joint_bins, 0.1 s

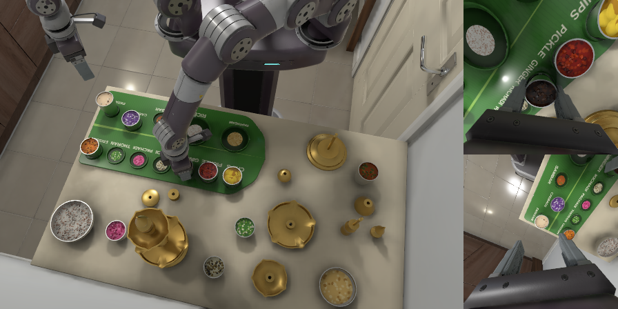R joints 60 -3 27 121 -1 35 0, 199 -429 248, 0 -1 -100, 86 51 -1, 70. L joints -47 62 13 72 0 34 -21, 387 -165 35, -1 0 -100, 92 38 0, 55. Torso joints 778. Base. Camera 754 23 1007, -40 -5 -92, -9 100 -1

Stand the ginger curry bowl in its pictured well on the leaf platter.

128 128 128 128 128 128 128 191 127 129 128 127 125 128 131 189 128 128 128 128
